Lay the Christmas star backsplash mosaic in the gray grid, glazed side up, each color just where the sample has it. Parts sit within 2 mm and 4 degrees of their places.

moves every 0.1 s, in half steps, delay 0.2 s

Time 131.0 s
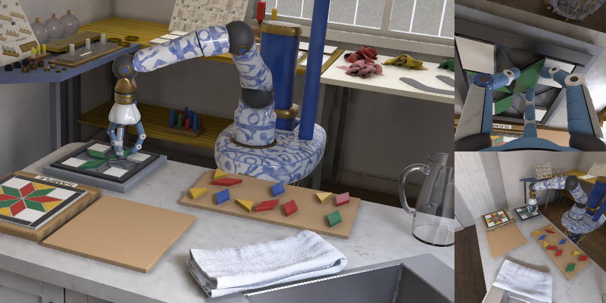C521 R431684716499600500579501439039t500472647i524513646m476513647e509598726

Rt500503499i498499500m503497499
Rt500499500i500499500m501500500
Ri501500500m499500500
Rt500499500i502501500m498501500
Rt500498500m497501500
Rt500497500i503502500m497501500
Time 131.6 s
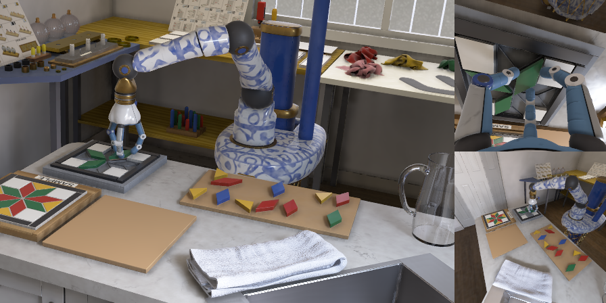C521 R431684716499600500579501439041t500470647i525513646m476514647e509598726

Rm497502500
Ri502502500
hold
hold
Ri500501500
hold
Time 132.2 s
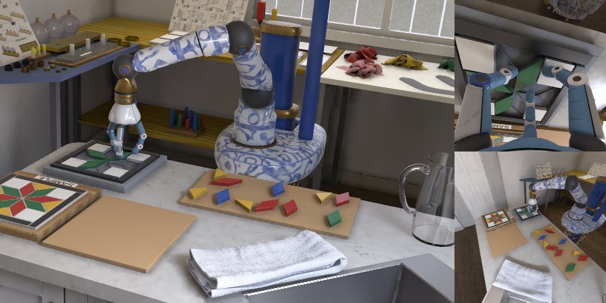C521 R431684716499600500579501439049t500467647i528516646m472517647e509598726

hold
R502482499
R507464496t500498500i502501500m498501500
R534458484500502500500e535482507
R562462467500504500500i502501500e559480504
R584472456500506500500e572480506
R591484452500510500500e575482507
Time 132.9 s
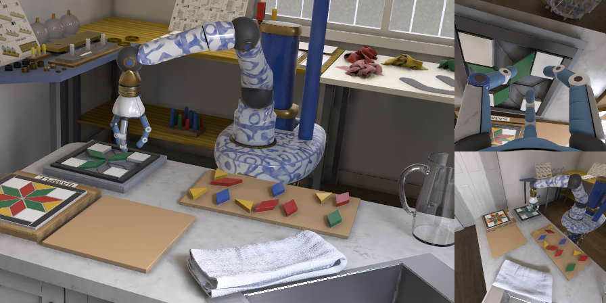C521 R438676712499600500578501438053t500465647i530517647m470517647e517594728

R597492450502512499500e575488507
R597496450502512499500e570494508
R597498450500512497500e570498508
R596500451499512498500e565502507
R594500450499512498500e563504509
